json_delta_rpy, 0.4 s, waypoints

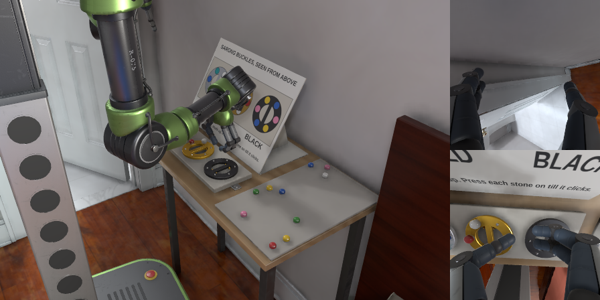R 377 -8 56, 0 1 -100, 28 -96 0, 25, tips 0 -23 131, 12 19 130, -12 19 131. L 451 762 260, 42 63 -66, -16 -66 -73, 126, tips 0 75 145, 12 -74 147, -12 -74 147. Base. Camera -102 -991 749, 38 75 -54, 89 -45 -1

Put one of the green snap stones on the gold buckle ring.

{"right": {"position": {"x": 14.6, "y": -178.7, "z": -16.9}, "rotation": {"roll": -0.3, "pitch": -0.1, "yaw": -2.7}, "grip": 0.18, "thumb": {"thumb_x": 0.0, "thumb_y": 2.2, "thumb_z": -1.7}, "index": {"index_x": 0.0, "index_y": 0.1, "index_z": -0.1}, "middle": {"middle_x": 0.0, "middle_y": 0.1, "middle_z": -0.1}}, "left": {"position": {"x": 0.5, "y": -0.2, "z": -0.5}, "rotation": {"roll": 0.1, "pitch": 0.0, "yaw": 0.0}}, "base": {"forward": 0.1, "left": 0.0, "turn_left": 0.0}}
